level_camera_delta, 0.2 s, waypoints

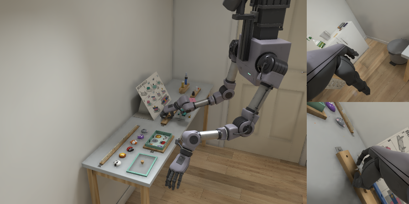R 83 1029 1848, -19 94 27, -98 -18 -3, 11, tips 15 28 108, 23 65 110, 5 43 74, -11 40 66, -27 38 59. L 96 931 1041, -2 100 0, 66 1 75, 96, tips 15 12 123, 26 -105 124, 5 -106 125, -16 -106 122, -40 -102 103. Base. Camera 1048, -1 43 90, 100 2 0

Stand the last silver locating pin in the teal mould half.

R499502499500500500500t501500500i500500500m500500500r500500500l500500500 L500500500 B500500500
